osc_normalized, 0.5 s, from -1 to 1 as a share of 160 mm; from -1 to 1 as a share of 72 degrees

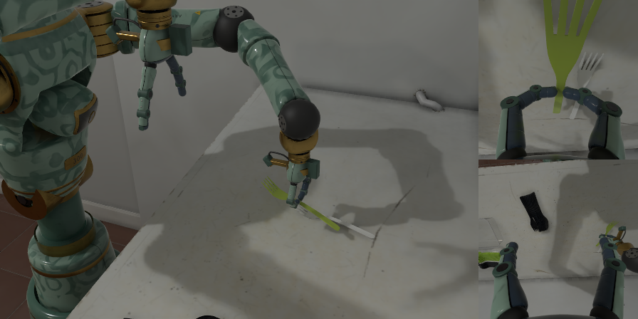R 343 -101 323, 0 0 -100, 0 100 0, 83, tips 0 -50 96, 0 49 97. L 481 102 52, 6 -1 -100, 19 98 0, 4, tips 0 10 84, 0 -6 84. Camera 601 -523 555, -30 79 -54, 94 35 -1

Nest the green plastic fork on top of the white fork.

[0.000, 0.000, 0.000, 0.000, 0.000, 0.000, -1.00, 0.000, 0.000, 0.000, 0.000, 0.000, 0.000, 0.179, 0.088, -0.017, 0.001, -0.003, -0.005, 0.96, 0.000, 0.000, 0.000, 0.000, 0.000, 0.000]
